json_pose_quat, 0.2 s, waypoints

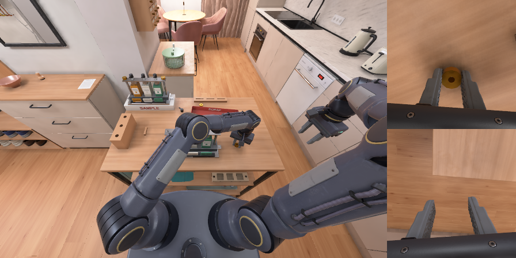R 353 -480 231, 0 1 -100, 99 17 0, 45. L 439 -262 15, 0 0 -100, 48 88 0, 25. Base. Head 0 53. Camera 47 -3 684, 61 0 -80, 0 -100 0
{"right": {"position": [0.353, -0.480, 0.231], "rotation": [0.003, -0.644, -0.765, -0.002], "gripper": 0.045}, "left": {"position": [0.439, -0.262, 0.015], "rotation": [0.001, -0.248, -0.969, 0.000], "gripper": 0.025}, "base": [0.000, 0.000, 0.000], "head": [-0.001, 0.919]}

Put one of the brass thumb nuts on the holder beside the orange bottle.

{"left": {"position": [0.444, -0.253, 0.034], "rotation": [0.002, -0.222, -0.975, 0.000], "gripper": 0.013}, "head": [0.002, 0.918]}
